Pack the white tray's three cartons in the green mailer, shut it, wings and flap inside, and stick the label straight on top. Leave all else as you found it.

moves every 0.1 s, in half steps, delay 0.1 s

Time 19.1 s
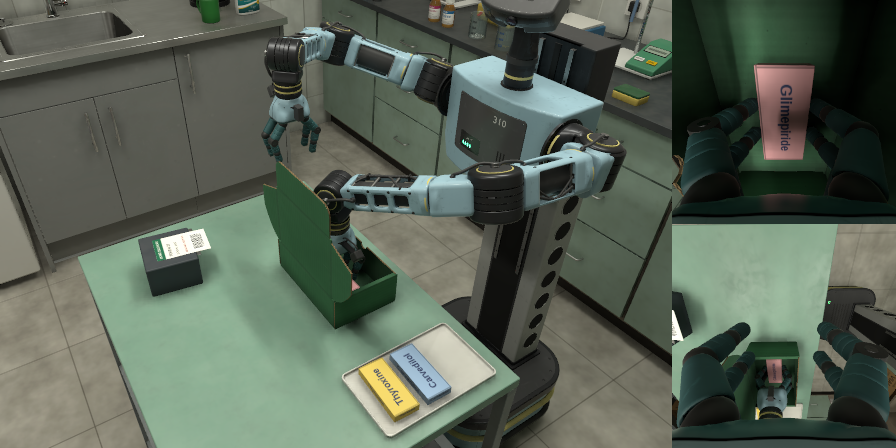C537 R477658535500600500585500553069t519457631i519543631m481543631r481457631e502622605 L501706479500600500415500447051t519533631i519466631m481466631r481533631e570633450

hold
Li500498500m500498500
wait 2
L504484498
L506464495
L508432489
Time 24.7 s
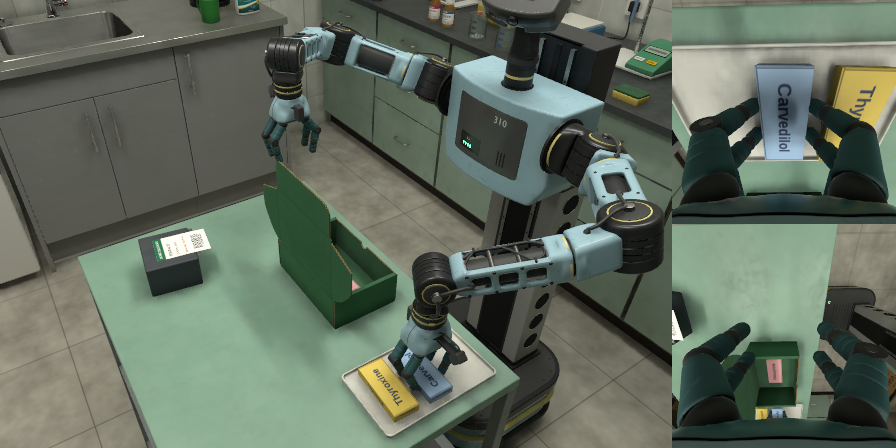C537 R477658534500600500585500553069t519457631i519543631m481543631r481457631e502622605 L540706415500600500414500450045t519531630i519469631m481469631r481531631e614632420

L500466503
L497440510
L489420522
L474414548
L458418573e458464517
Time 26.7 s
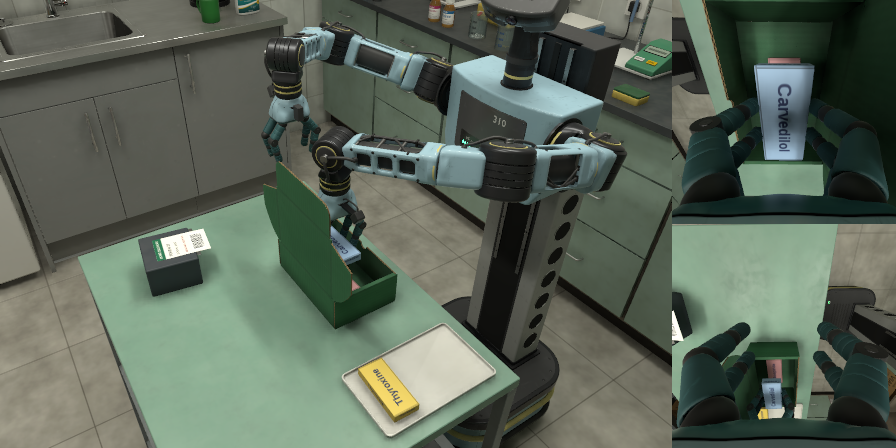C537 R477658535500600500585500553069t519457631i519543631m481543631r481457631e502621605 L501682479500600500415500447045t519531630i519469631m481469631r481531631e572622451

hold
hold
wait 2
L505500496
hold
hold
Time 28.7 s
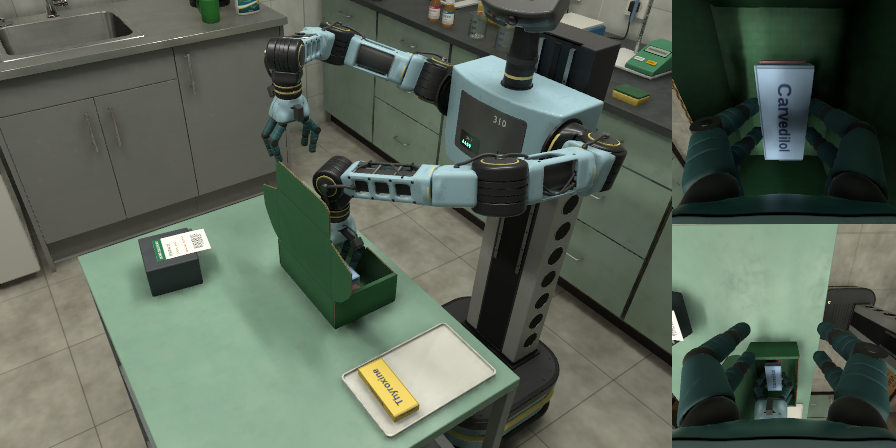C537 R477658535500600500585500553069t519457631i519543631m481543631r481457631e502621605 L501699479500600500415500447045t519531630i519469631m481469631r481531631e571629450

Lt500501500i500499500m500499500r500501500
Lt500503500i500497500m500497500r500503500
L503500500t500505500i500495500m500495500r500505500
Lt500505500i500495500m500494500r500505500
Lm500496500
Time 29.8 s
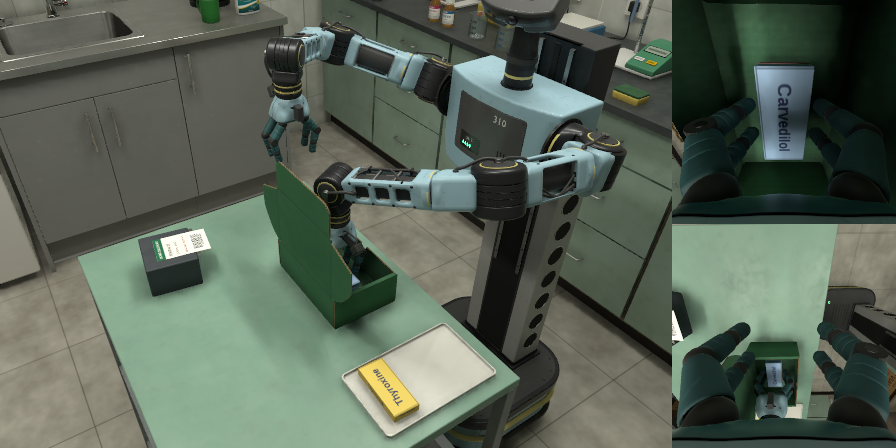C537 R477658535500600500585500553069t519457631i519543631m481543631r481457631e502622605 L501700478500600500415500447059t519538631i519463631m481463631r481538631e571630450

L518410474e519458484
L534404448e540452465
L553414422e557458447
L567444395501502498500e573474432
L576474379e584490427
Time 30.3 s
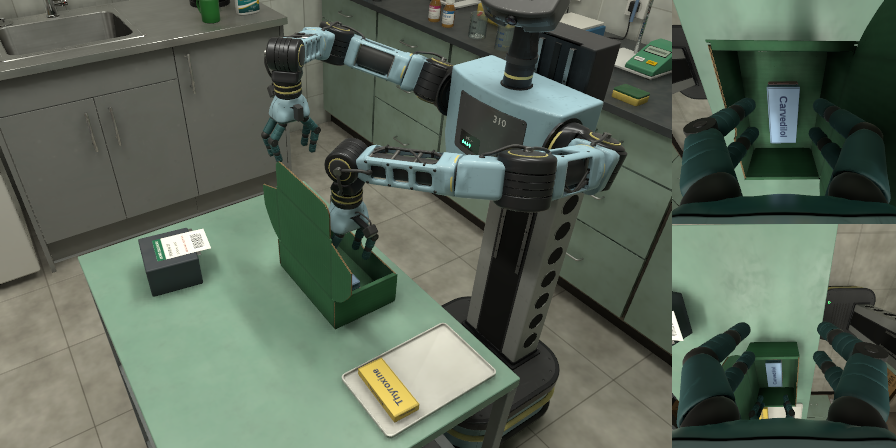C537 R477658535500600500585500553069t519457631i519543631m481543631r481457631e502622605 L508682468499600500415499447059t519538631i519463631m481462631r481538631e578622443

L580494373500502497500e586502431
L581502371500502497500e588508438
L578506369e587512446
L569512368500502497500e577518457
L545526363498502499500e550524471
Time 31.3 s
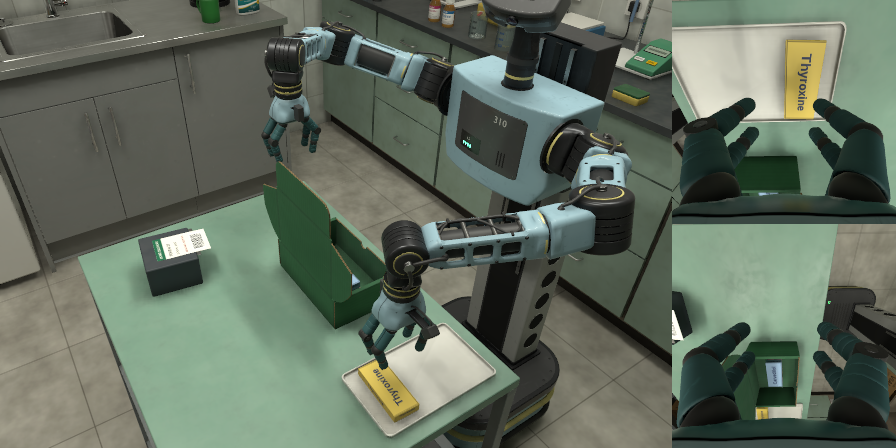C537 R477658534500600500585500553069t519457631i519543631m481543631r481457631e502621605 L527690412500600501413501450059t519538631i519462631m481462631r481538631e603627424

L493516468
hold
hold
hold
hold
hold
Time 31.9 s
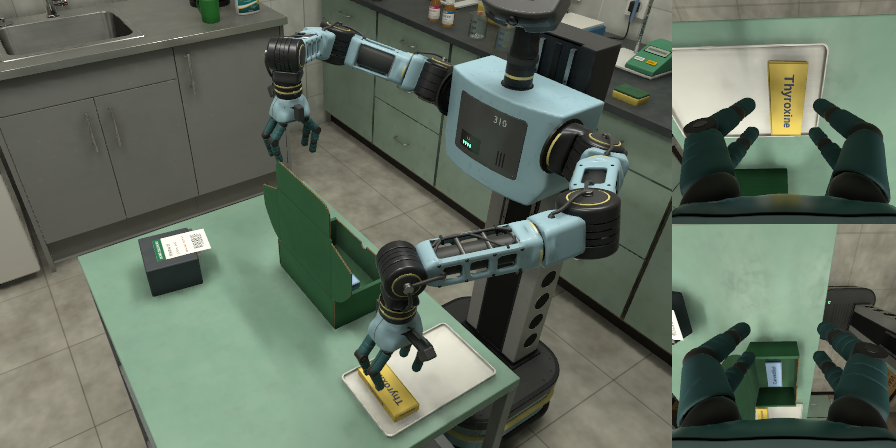C537 R477658534500600500585500553069t519457631i519543631m481543631r481457631e502621605 L525693407500600500413500450059t519538631i519462631m481462631r481538631e599630425

hold
L500500503
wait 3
L502512501
L502526501
L503546500
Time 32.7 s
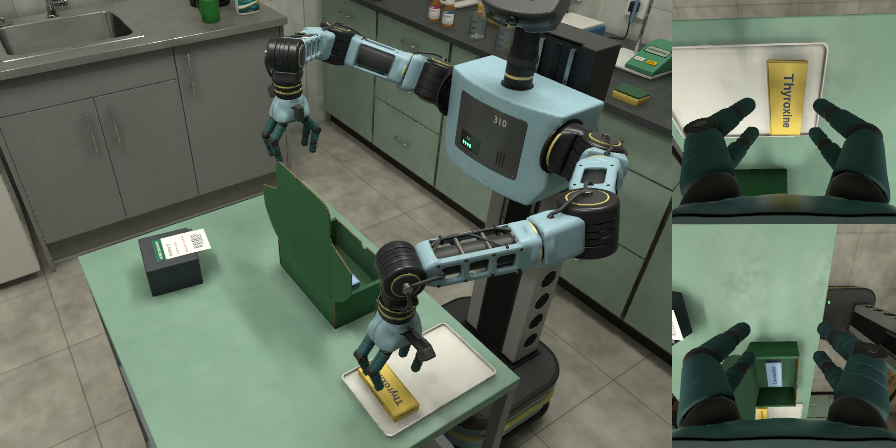C537 R477658534500600500585500553069t519457631i519543631m481543631r481457631e502621605 L525693407500600500413500450059t519538631i519462631m481462631r481538631e599630425

L503556500
L503552500
L502538501
L502520501
hold
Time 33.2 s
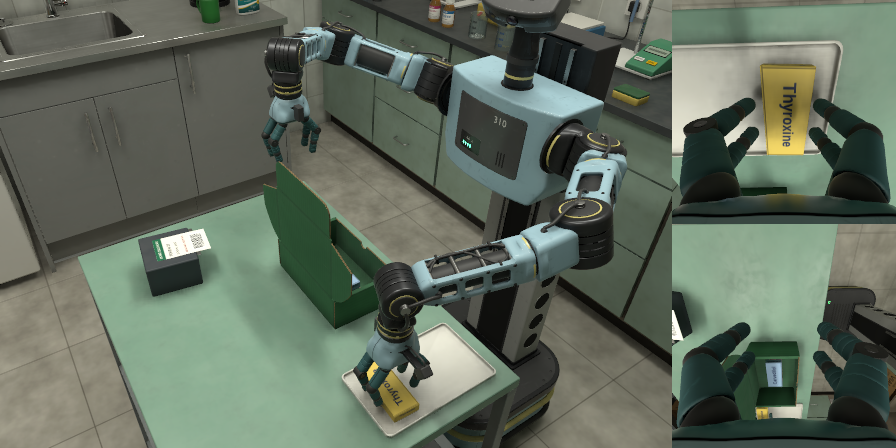C537 R477658534500600500585500553069t519457631i519543631m481543631r481457631e502621605 L525704406500600500413500450059t519538631i519462631m481462631r481538631e598635425

hold
Lt500494501i500506500m500506500r500494500
L502500501t500498500i500502500m500502500r500498500
Lt500494500i500509499m500509499r500491499
Lt500495500i500505500m500505500r500495500
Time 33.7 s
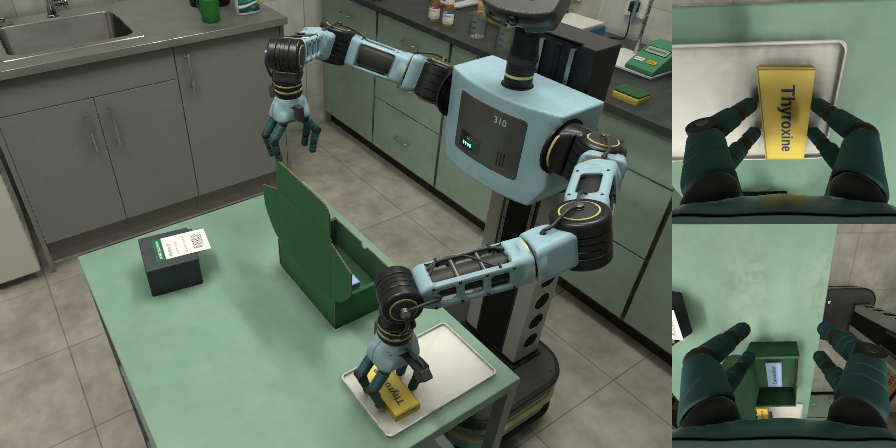C537 R477658534500600500585500553069t519457631i519543631m481543631r481457631e502621605 L525705407500600500413500450053t519535631i519465631m481465631r481535631e598635425

Li500505500m500505500r500495500
Li500505500m500505500r500495500
Lt500493499i500513498m500513498r500487498
Lt500487497i500521495m500521495r500480495
Li500521495r500479495
hold
Lm500520495
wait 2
R498494489498500499500t500512500i500488500m500488500r500512500 L502484501
R493488475 L502464504
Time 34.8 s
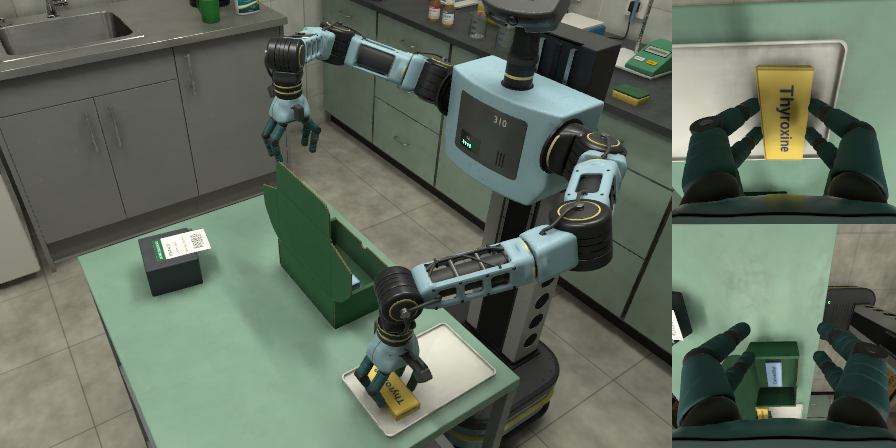C537 R477658534500600500585500553069t519457631i519543631m481543631r481457631e502621605 L525705407500600500413500450045t519531631i519469631m481469631r481531631e598635425

R486478454494500498500t500512500i500488500m500488500r500512500 L505436513e507468500
R479474433492500497500t500512500i500488500m500488500r500512500 L511416530e516456499
R469476412488500496500t500512500i500488500m500488500r500512500 L518412562
R463484400486500495500t500512500i500488500m500488500r500512500 L523420595
R459498402488498496500t500503499i500496499m500496499r500504499 L520436620501498498500
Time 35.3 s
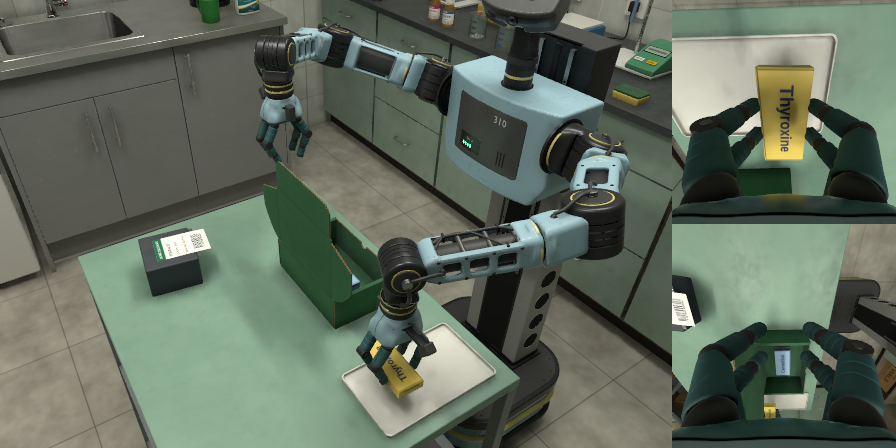C537 R473654523503600496585499553032t519477631i519525631m481525631r481475631e500619593 L526692411499600499413499450045t519531631i519469631m481469631r481531631e602628424

R461506413490498497500t500510497i500484495m500484495r500516495 L508450633e500470507
R469510436491500499500t500503499i500496499m500496499r500504499 L484466636e466476520
R478510455493500500500t500511496i500484494m500484494r500516494 L459482638503498500500e437480534
R487506476t500499501i500502502m500502502r500498502 L440492636e415486548
Rt500504499i500492498m500492498r500508498 L430498634503498500500e407492559
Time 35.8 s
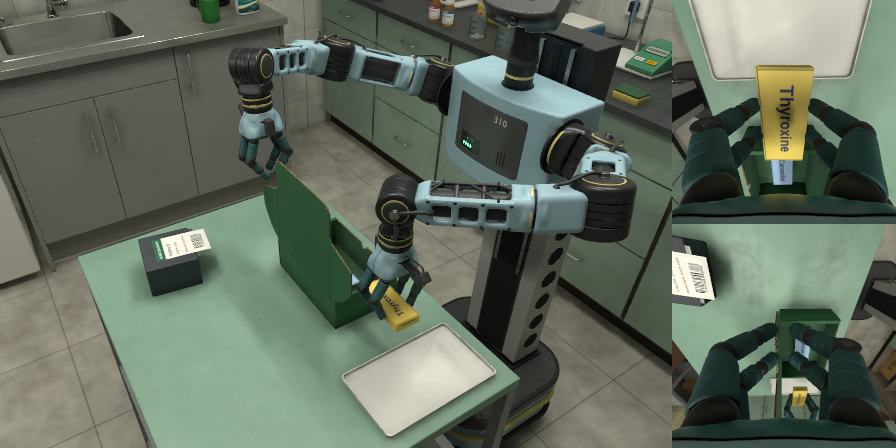C537 R465654505507599489585500553008t519488629i519512628m481512628r481488628e501620574 L525682439500600499414499449045t519531631i519469631m481469631r481531631e600622427

R500500500t500495502i500506503m500506503r500494503 L428502630e403498568
Rt500496502 L427504627502498501500
Rt500496502 L432502621502498501500
L439502606
Ri500502501m500502501r500498501 L454502582
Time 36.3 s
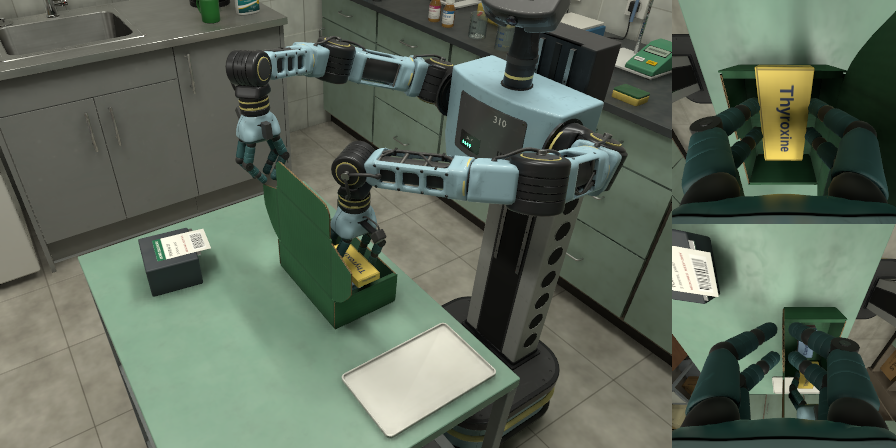C537 R464655504507599488585501553012t519485631i519513630m481513630r481487630e501620573 L508682467500600499415500448045t519531631i519469631m481469631r481531631e580621441

L467500557e463506549
L484500533
hold
hold
hold
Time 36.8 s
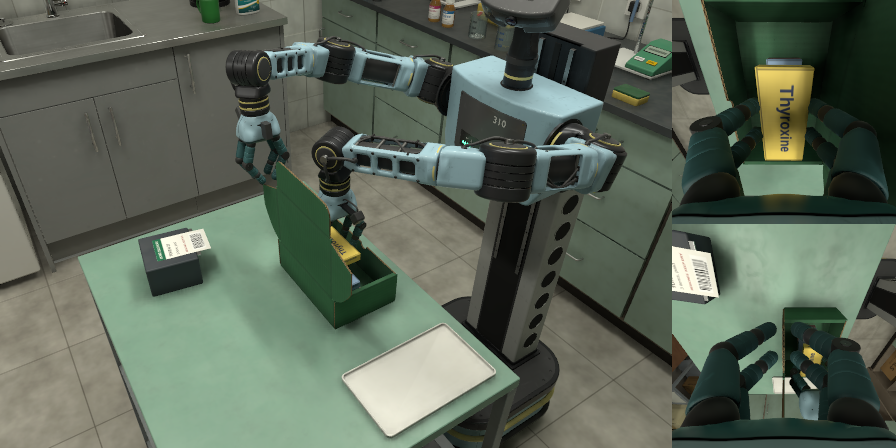C537 R464655504507599488585501553014t519485631i519515631m481515631r481485631e501620573 L501682479500600500415500448045t519531631i519469631m481469631r481531631e572622451

hold
hold
L502500501500498500500
R504498501
R506498502
L503498500
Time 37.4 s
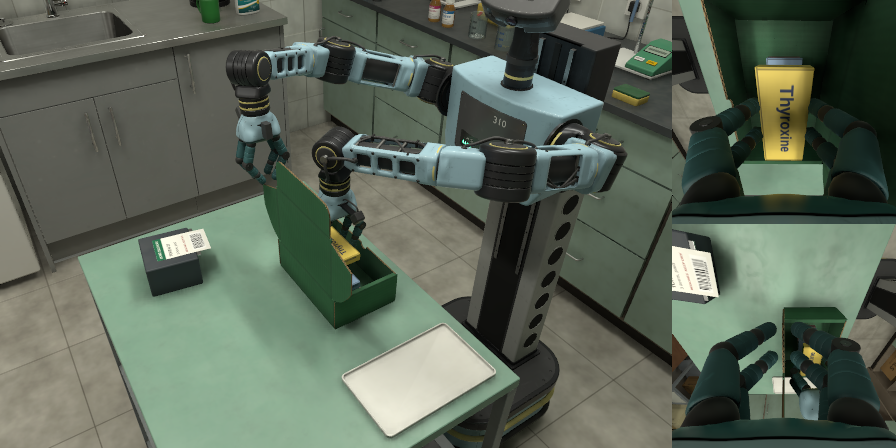C537 R464655504507599488585501553014t519485631i519515631m481515631r481485631e501620573 L501683479500600500415500447045t519531631i519469631m481469631r481531631e572622451

hold
hold
hold
L503514500
L503532500
L503556500
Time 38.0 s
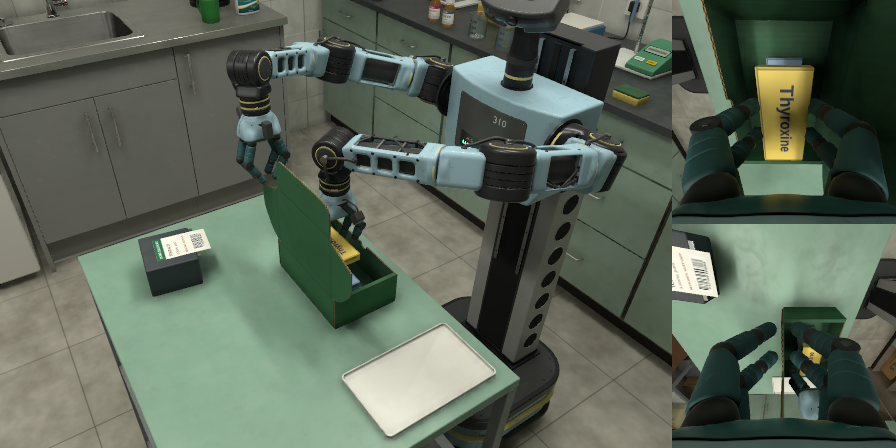C537 R465655504507599488585501553014t519485631i519515631m481515631r481485631e501620573 L501683479500600500415500447045t519531631i519469631m481469631r481531631e572622451

R503498500 L503568500
L503562500
L503546500t500491499i500515497m500515497r500485497e493518503
L503526500t500497499i500505499m500505499r500495499
Lt500501500i500499500m500499500r500501500
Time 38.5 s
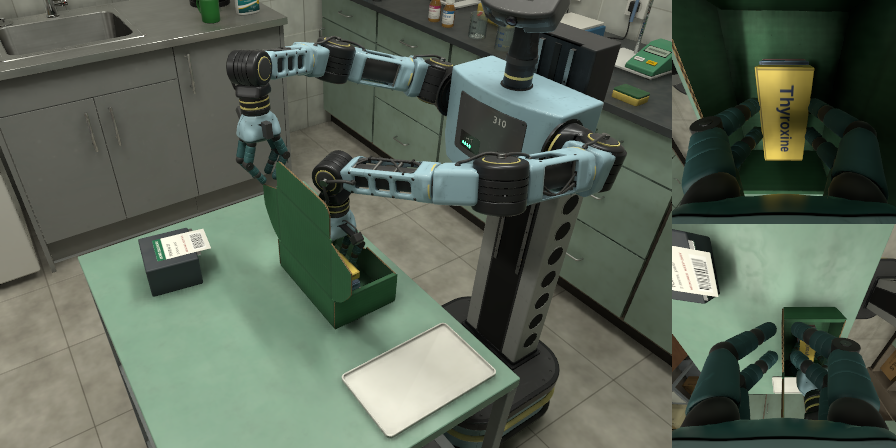C537 R465655504507599488585501553014t519485631i519515631m481515631r481485631e501620573 L501696479500600500415500447045t519531631i519469631m481469631r481531631e571628450

Lt500503500i500497500m500497500r500503500
Lt500505500i500495500m500495500r500505500
Lt500505500i500495500m500495500r500505500
hold
Lt500501500i500498500m500498500r500502500
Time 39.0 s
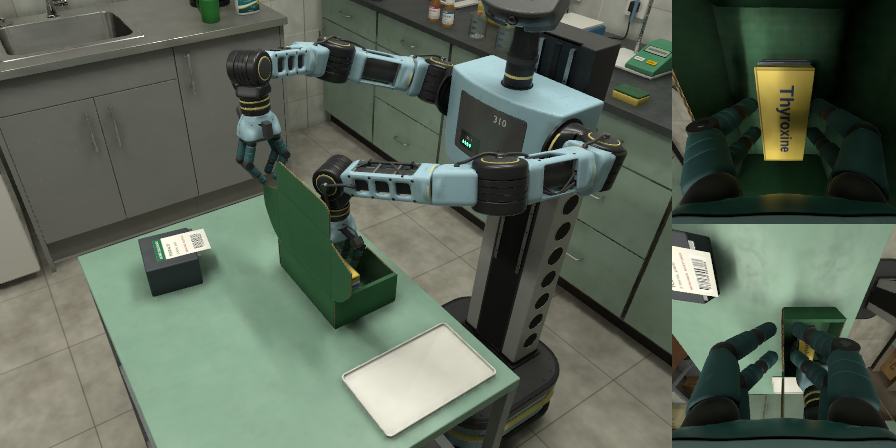C537 R465655504507599488585501553014t519485631i519515631m481515631r481485631e501620573 L501697479500600500415500447056t519536631i519464631m481464631r481536631e571628450

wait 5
L506500499
hold
hold
hold
L502498501
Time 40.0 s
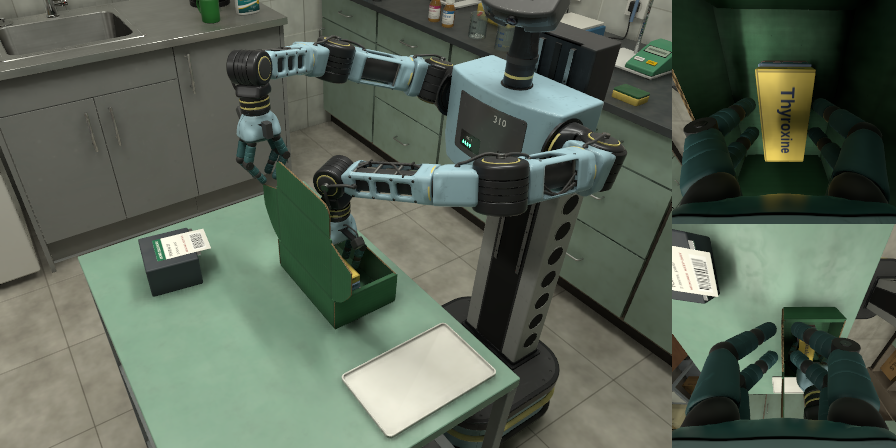C537 R465655504507599488585501553014t519485631i519515631m481515631r481485631e501620573 L501697479500600500415500447058t519537631i519463631m481463631r481537631e571628450

L503496500
L504484498
L507468493
L512442486
L517420476t500494500i500506500m500506500r500494500
L526402460502500501500t500488500i500512500m500512500r500488500e534456473
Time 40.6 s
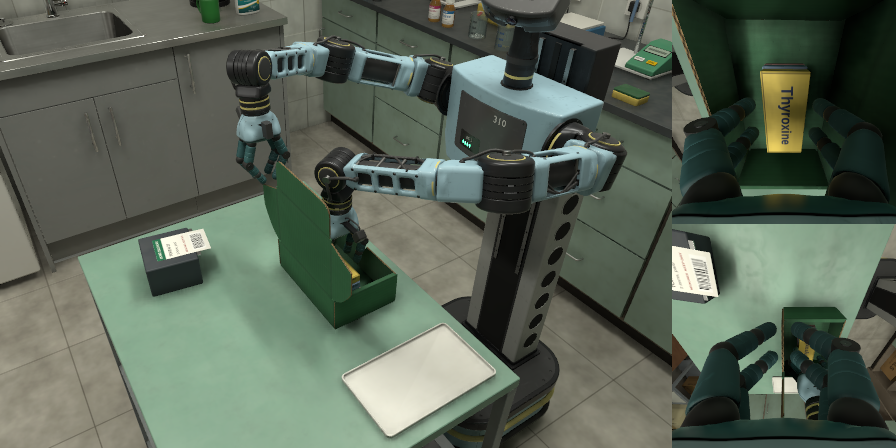C537 R465655504507599488585501553014t519485631i519515631m481515631r481485631e501620573 L502691477500600500415500447058t519537631i519463631m481463631r481537631e572626449

L535394444503500502500t500488500i500512500m500512500r500488500e545454464
L545396426505500503500t500488500i500512500m500512500r500488500e558458453
L551404414506500502500t500489500i500512500m500512500r500488500e565468450
L554410406508500503500t500499500i500502500m500503500r500498500e570476449
L554414403508500503500t500495499i500509498m500509498r500491498e568482455
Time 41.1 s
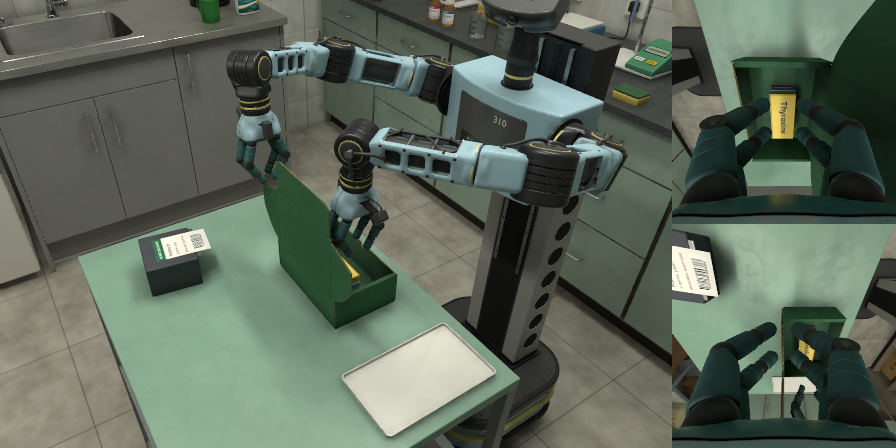C537 R465655504507599488585501553014t519485631i519515631m481515631r481485631e501620573 L511669463497600503415499447023t519519631i519479631m481479631r481521631e584617439

L543420398507498505500t500499500i500502500m500502500r500498500e557488464
L524430397507498505500t500494499i500509498m500509498r500491498e534494480
L487456405507498505500t500497501i500502501m500502501r500498501e496502502
L455482422508500503500t500497499i500505498m500505498r500495498e458510524
L445500446505500503500t500501501i500499501m500499501r500502501
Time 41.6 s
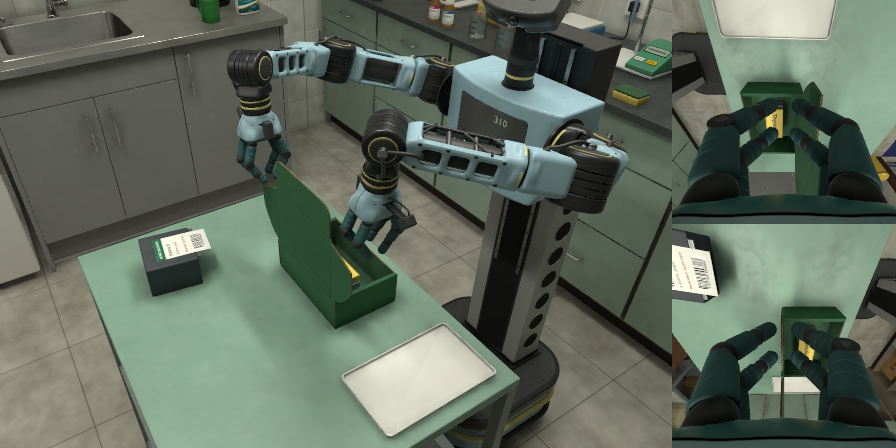C537 R465655504506599488585501553014t519485631i519515631m481515631r481485631e501620573 L515654441493599509416499446013t519515631i519486630m481486630r481514630e595614433

L455506466t500500501r500501501
L474506484t500500501
hold
hold
hold
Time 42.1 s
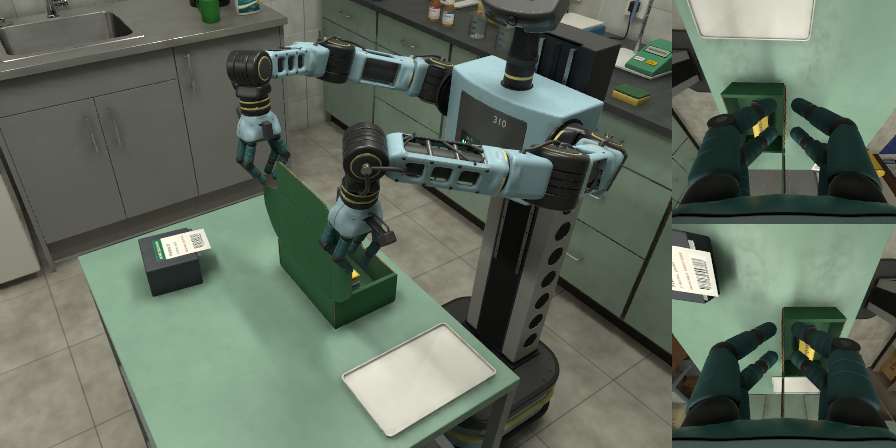C537 R465655504506599488585501553014t519485631i519515631m481515631r481485631e501620573 L507655435492599511416499446014t519515631i519485631m481485631r481515631e587616437

hold
hold
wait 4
R504508498498502499500 L499508504
R507518493 L496518509
R509532487 L492532514501500498500
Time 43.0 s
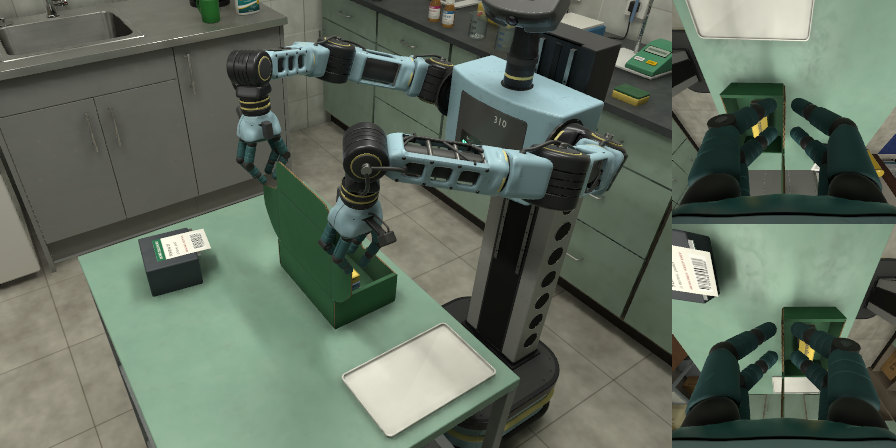C537 R465655504507599488585501553014t519485631i519515631m481515631r481485631e501620573 L507655435492599511416499446014t519515631i519485631m481485631r481515631e587616437

R509540484500502500500 L493540517
R509540484 L494538515
R508530489 L495530514
R507518493 L499516509
Re502498494
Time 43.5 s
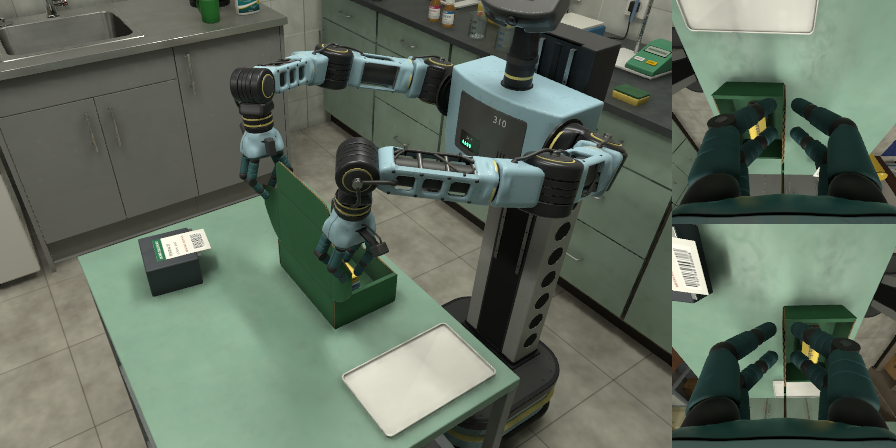C537 R466663500507599488585500552014t519485631i519515631m481515631r481485631e501624572 L505663438493599511416500446014t519515631i519485631m481485631r481515631e585619437

L502500501
Rt500505500i500495500m500495500r500505500 Lt500494500i500505500m500505500r500495500
L502500501
Rt500505500i500495500m500495500r500505500 L502500501500502500500t500494500i500505500m500505500r500495500
Rt500505500i500495500m500495500r500505500 Lt500494500i500505500m500505500r500495500
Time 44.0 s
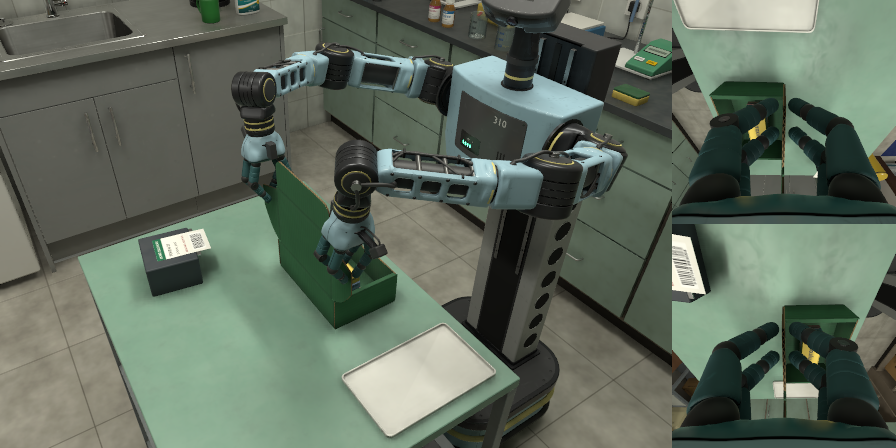C537 R467664500507599488585500552007t519488631i519512631m481512631r481488631e501623572 L505664438493599511416500446007t519511631i519488631m481488631r481512631e585620437

Rt500505500i500495500m500495500r500505500 L503500502t500495500i500505500m500505500r500495500
Rt500505500i500495500m500495500r500505500 L503500502t500499500i500505500m500503500r500495500
Rt500503499i500495498m500495498r500505498 Lt500495497i500506497m500506497r500495497
Rt500508495i500486492m500486492r500513492 Lt500489494i500515492m500515492r500486492
Rt500514492i500478487m500478487r500521487 Lt500484491i500522487m500522487r500479487
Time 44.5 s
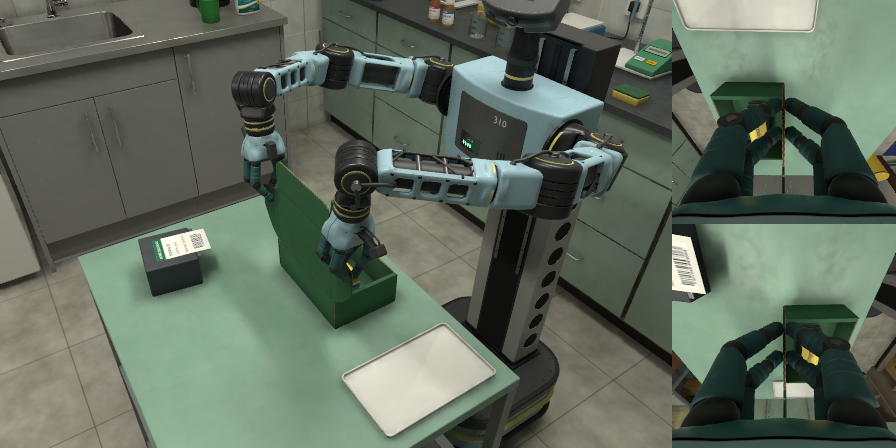C537 R467664500507599488585501552000t519493632i519508632m481508632r481492632e501623572 L505664438493599511415500447000t519507632i519491632m481492632r481508632e585620437

Rt500515491i500477486m500477486r500522486 Lt500484491i500523486m500523486r500478487
Rt500514492i500478487m500479487r500522487 Lm500522487r500479488
Rr500521488 Lt500485492
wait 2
R508500503500516500500 L507498505500482500500
R514500508500534500500 L513498509500466500500e514492490
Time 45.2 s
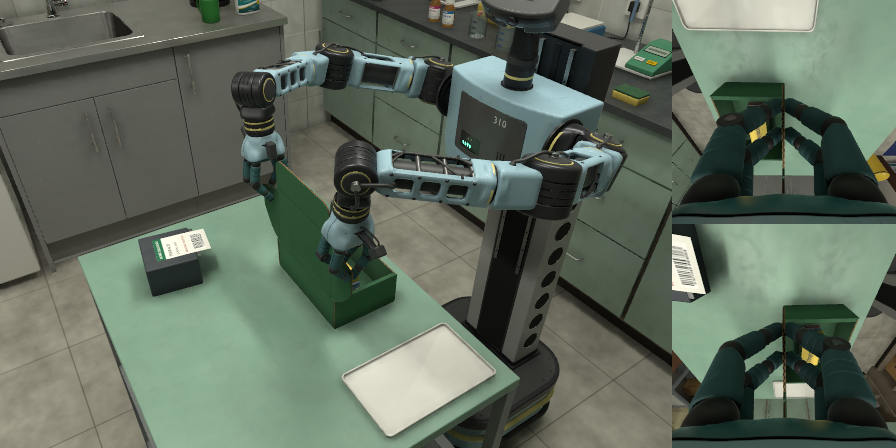C537 R466664500507599488585500552000t519493630i519507630m481507630r481493630e501623572 L505664438493599512415500447000t519506631i519493631m481493630r481506630e585620437

R520498509500550500500 L518498513500450500500e522486486
R523498509500556500500 L520498517500444500500e524484487
R524498507498560499500 L516498519502440501500
R524498505500562497500 L515498520502438501500
R524498500501562498500 L512500521500436500500
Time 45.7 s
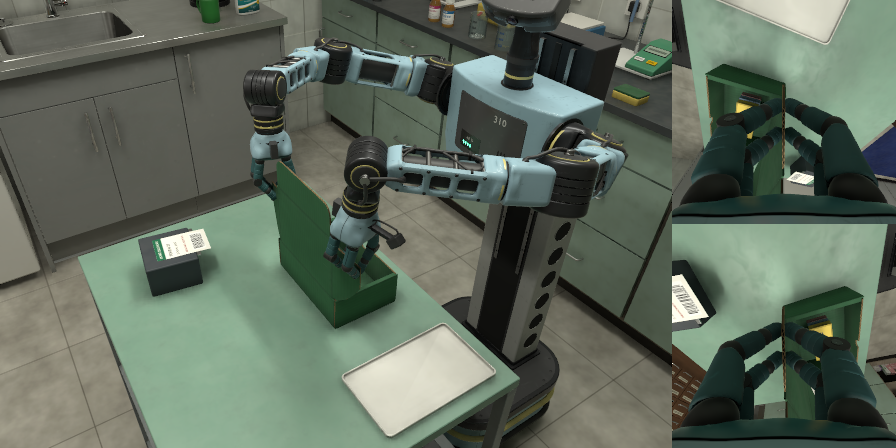C537 R470664501502599486598501520000t519493630i519506630m481507630r481494630e500622578 L507664441489599508439500421000t519506631i519493630m481493631r481506630e590617434

R526500499501562498500 L511500523500436500500
R527500497500562500500 L510498524500438500500e504484505
R525498496498564499500e504486501 L507498525502438501500e500482507
R526498494498562499500 L506498526502438501500e500482510
R525498493499562502500 L506500526500438503500e499484509
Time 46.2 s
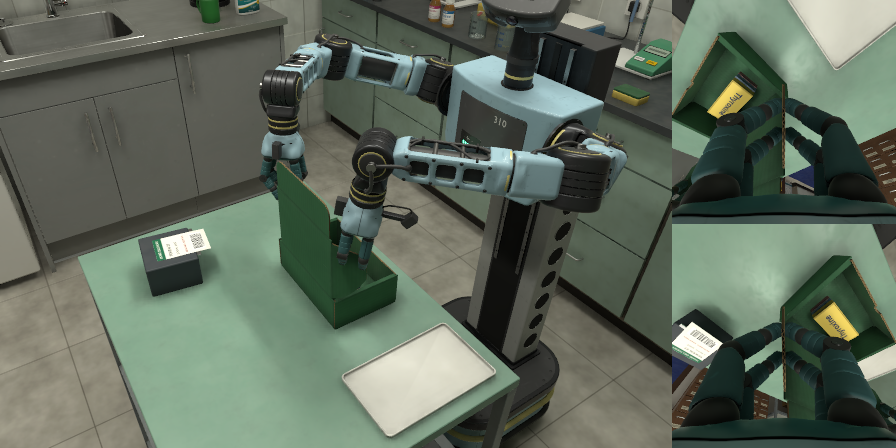C537 R475664501496599486596500472000t519493630i519506630m481507630r481494630e500621581 L509664445486599502483499402000t519506631i519493630m481493630r481506630e593614434

R526500491498562503500 L504500525499438504500e497484510
R527500490495562504500 L503502527499438504500e496484512
R529502491493560507500 L506502529497440510500
R532506493487558511500 L510506531496442517500
R537512499482552519500 L516510533492448526500
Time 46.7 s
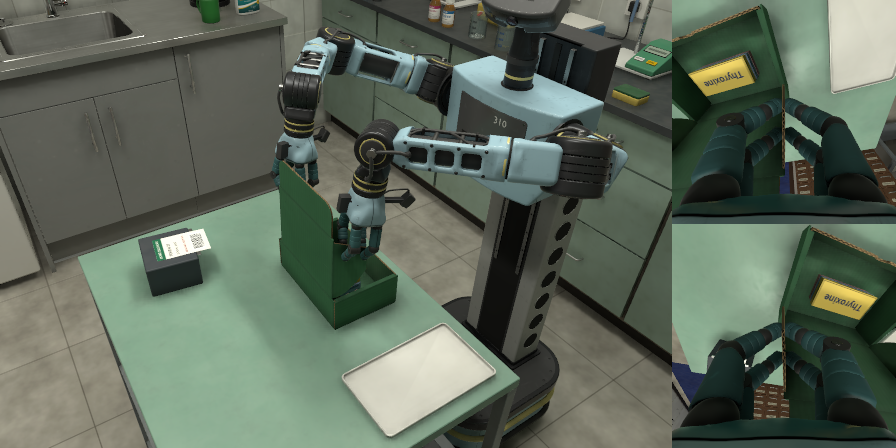C537 R480664499487598487572501431000t519493630i519506630m481507630r481494630e501617581 L510665450484598494530499405000t519506631i519493630m481493630r481506630e594610436

R543516506474544526500 L523518533487454532500
R545526512470532535500 L533526533482468543500
R545534520468520541500e502494546 L538534532477480550500e541472494
R544542524468508548500 L542542530473492552500
R541546524470500550500 L543546526470502550500
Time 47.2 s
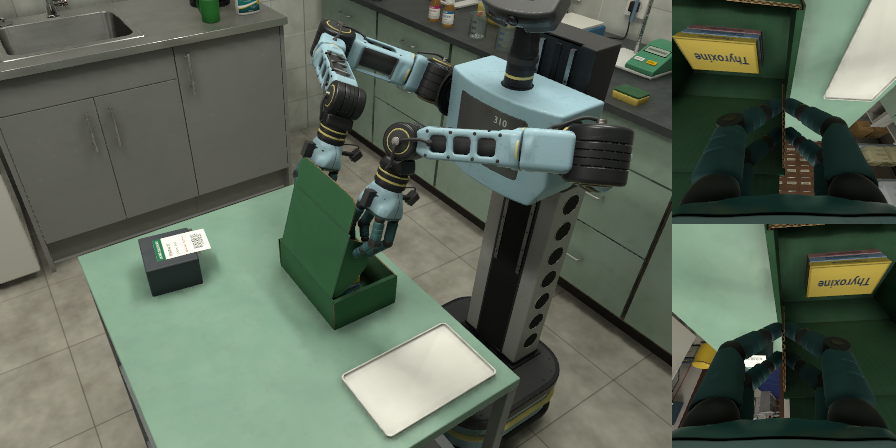C537 R488669500460589477547498412000t519493630i519506630m481507630r481494630e501616589 L515669457462589474558501419000t519506631i519493630m481493630r481506630e601605435

R534546524475492546500 L538546519468508541500
R527542521483488542500 L531540515470512535500
R517528514490490527500 L519526511479510522500
hold
hold
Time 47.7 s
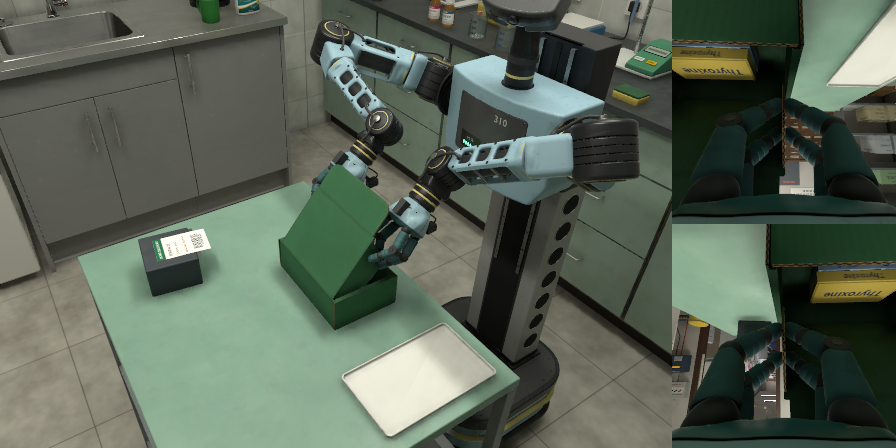C537 R494677505436565460552499415000t518493630i519506630m481507630r481494630e501619594 L521678461436566459554500416000t519506631i519493630m481493630r481506630e602604434

R502500501500500500500
hold
hold
Rt500510495i500484491m500484491r500516491
Rt500504499i500494498m500494498r500506498
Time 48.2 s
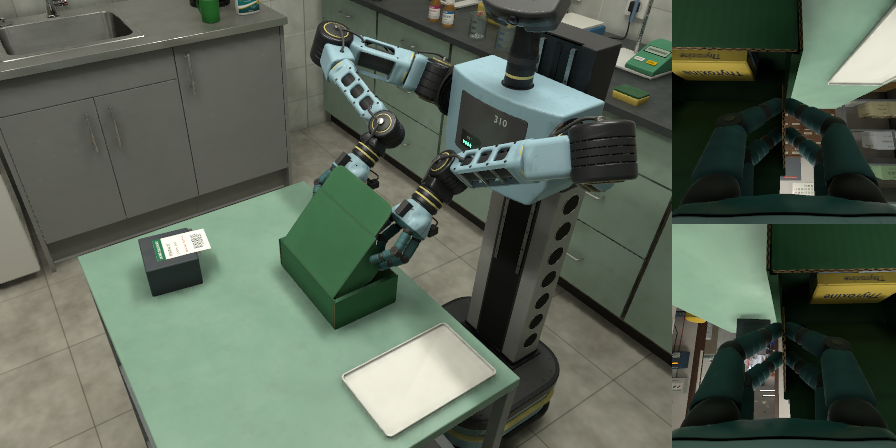C537 R494678505435564459553499415000t518493630i519506630m481507630r481494630e500619594 L522678461435564459553500415000t519506631i519493630m481493630r481507630e601604434

Rt500499500i500501500m500501500r500499500
Rt500497500i500503500m500503500r500497500
Rt500495500i500505500m500505500r500496500
Rt500493500i500508500m500508500r500493500
Rt500493500m500506500r500492500
Rt500497500r500495500
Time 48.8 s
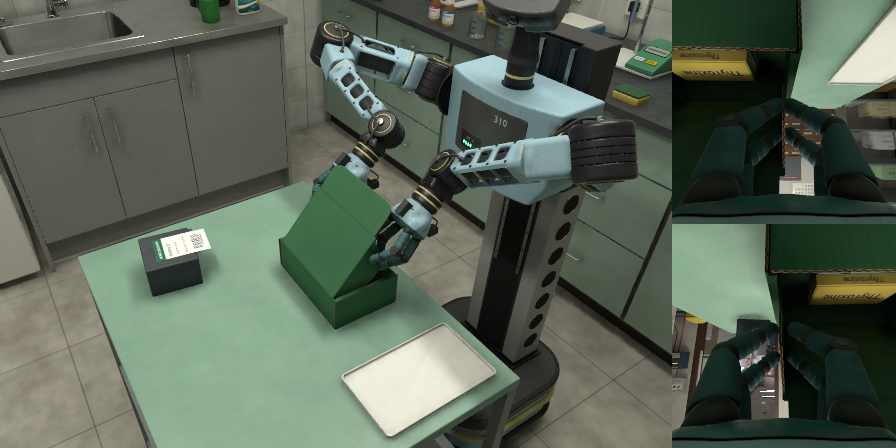C537 R494678505435564459553499415011t518486631i519513631m481513630r481487631e500619594 L522678461435564459553500415000t519506631i519493630m481493630r481506630e601604435

R503498502t500498500i500504500m500503500r500496500
R516490509503500495500r500498500
R528482520509500487500
R536474535516498477500
R529470552525494471500
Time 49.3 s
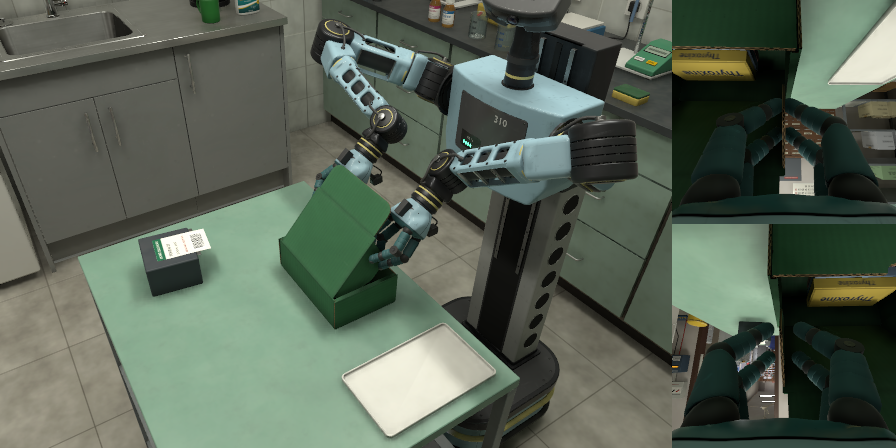C537 R497676507438569461553500415019t518482631i519518631m481517630r481482631e501618595 L521678461435564459553500415000t519506631i519493630m481493630r481506630e601604435

R496470578537482465500e524492588
R466468593545470461500e529504604
R468446583544456465500
R493416554540444472500
R525386520533436482500
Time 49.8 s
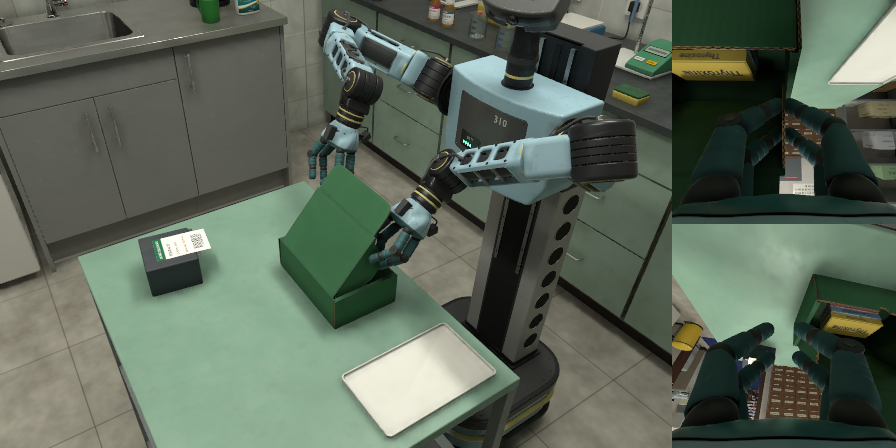C537 R495668524464590475570508429019t518482631i519518631m481517630r481482631e506617612 L521678461435564459553499415000t519506631i519493630m481493630r481506630e602604435

R545372495528430488500
R556372473526426491500e505444447
R558386456526424491500e504440425
R555420429526420491500e500448397
R551456404524418490500e496464374
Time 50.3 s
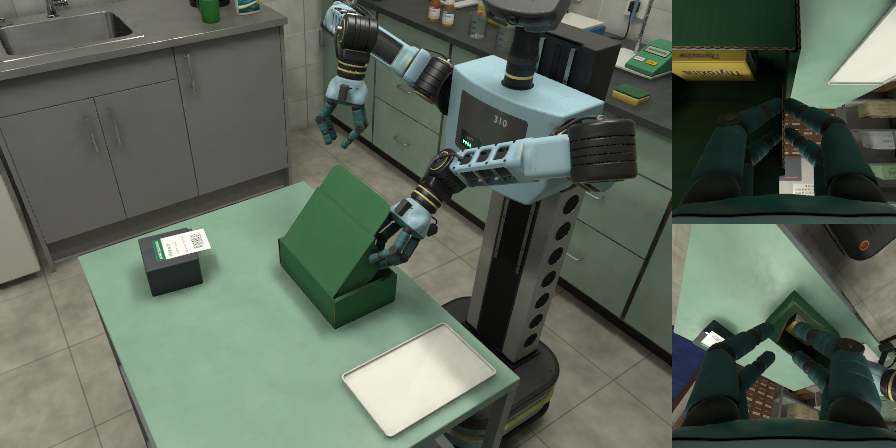C537 R505643521484597482597511477019t518482631i519518631m481517630r481482631e508608607 L521678461436565459553499415000t519506631i519493630m481493630r481506630e601604435

R547488381523418492500e496480353
R542508371523418492500e504494341
R540520374522424493500e515506344
R535528388517432493500e523516360
R526538425511454495500
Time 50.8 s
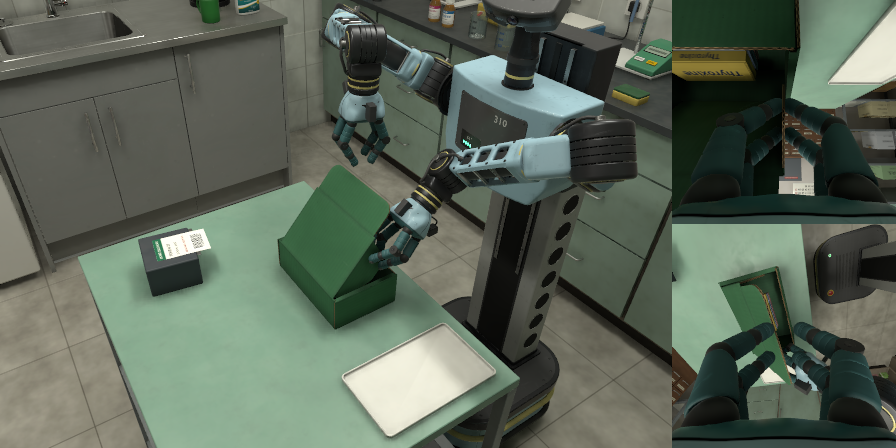C537 R515641495498600496592503538019t518482631i519518631m481517630r481482631e509603575 L521678461436565459553499415000t519506631i519493630m481493630r481506630e601604435

R515544462504474498500
R506546487500490500500
R503540500
R502526501
hold
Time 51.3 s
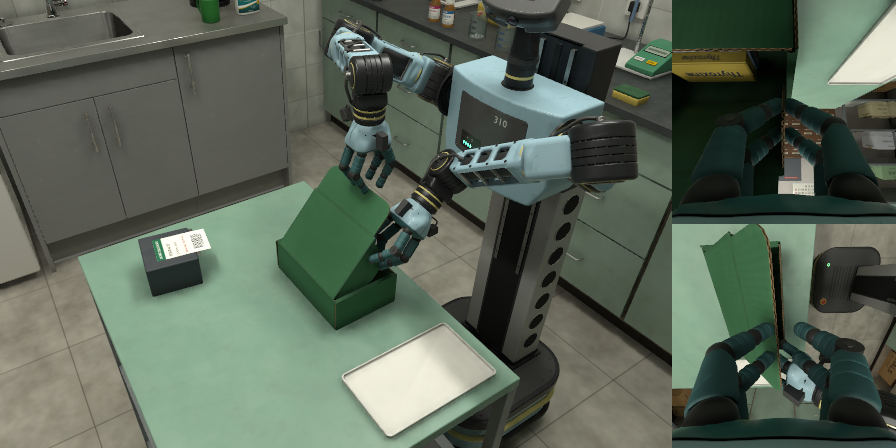C537 R517651488500600500585500553019t518482631i519518631m481517630r481482631e510608563 L521678461436565459553499415000t519506631i519493630m481493630r481506630e602604435

hold
Rt500499501m500501501
hold
Lt500489495i500517491m500517492r500484492
Lt500496498i500506497m500506497r500494497
Lt500501500i500499500m500499500r500501500
Lt500503500i500497500m500497500r500503500
Lt500505500i500495500m500495500r500505500
Lt500509500i500492500m500492500r500508500
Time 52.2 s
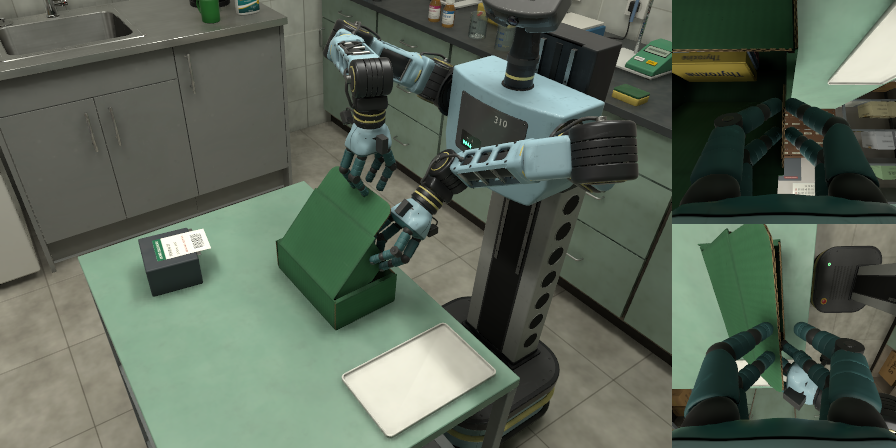C537 R517651488500600500585500552020t518481631i519518631m481518631r481482631e510608563 L522678461435564459553500415002t519509631i519490631m481490631r481509631e602604435

Rt500501500 Lt500508500i500495500m500494500
Lt500504500i500497500
L503498502m500499500
L515492510503500495500
L528484515508500489500
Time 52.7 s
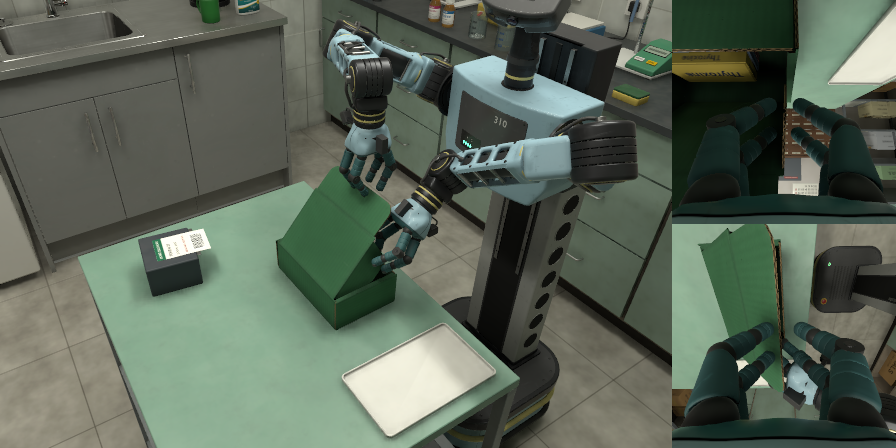C537 R517651488500600500585500552020t518482631i519518631m481518631r481482631e510608563 L522678461435565459553500415016t519517631i519484631m481484631r481516631e601604435

R502500504 L546474518513502478500e541478497
R504502505 L557468509513506468500e561480490
R511512508497500505500 L565470470515514454500e590498473
R521524512493500510500 L560476430512526445500t500506500i500493500m500493500r500506500
R532540518491500516500 L524482404505540445500t500518500i500481500m500481500r500518500
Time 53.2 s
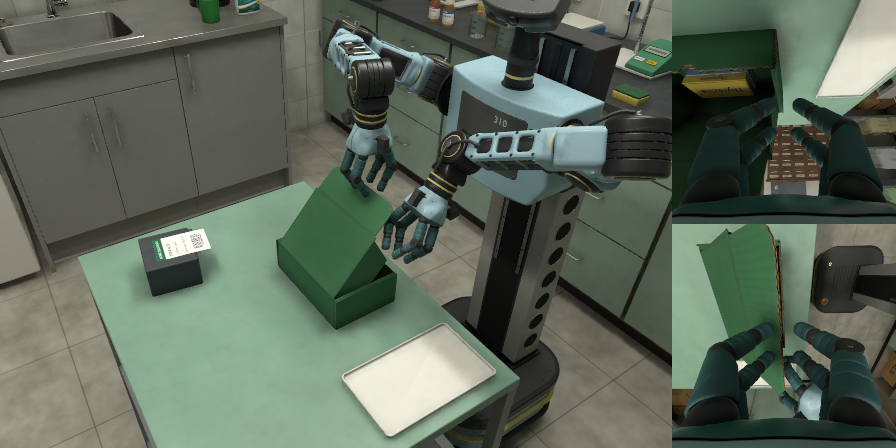C537 R518653489499600498585502552019t518482631i519518631m481518631r481482631e509608564 L533673460450581468548496413016t519517631i519484631m481484631r481516631e612601432

R538550522489500519500t501500499e494494530 L480486400495554452500t500525500i500474500m500474500r500526500
R534552524489500519500e496492527 L429490413484560464500
R527542521488500516500 L396492429476564475500
R517526514 L377496442471568482500r500505500
L370498455470570486500e397514528
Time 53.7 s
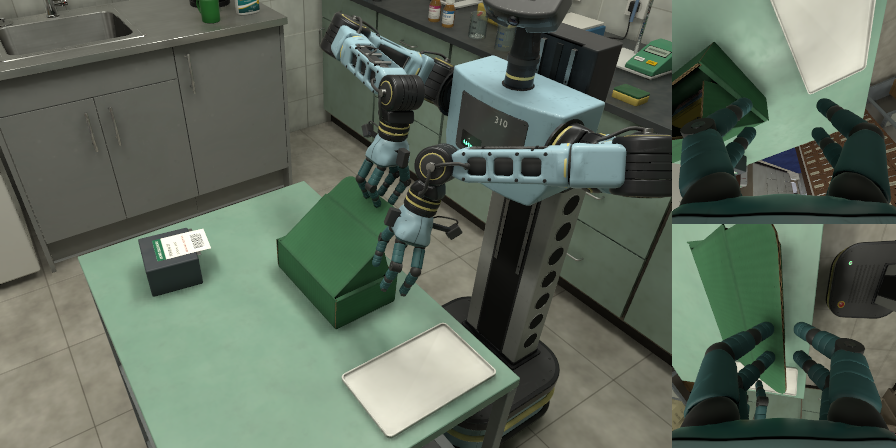C537 R525662492484598490584518552019t519482630i519518631m481518631r481482631e508607570 L523671441467592479505479402067t519542631i519458631m481458631r481542631e615606429

Rt499499500i500499500m500498499r500501500 L369506481469572488500t500501500e390518537
Rt499502499i500494498m500492497r500506498 L370516514468572490500e387524550
Rt499504499i500492498m500490497r500508498 L377526545468572490500e387530560
Rt500504499 L385530568471570489500e391538567
Rt500503500 L395530575473564490500e400542572
